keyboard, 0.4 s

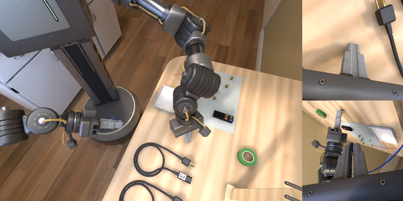R -148 481 192, 85 52 13, -47 61 64, 5. L 97 609 171, 13 94 -32, -93 -1 -38, 0. Camera 636, -7 86 50, 100 8 0

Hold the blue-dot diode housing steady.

R> x5 L> a10 f1 s4
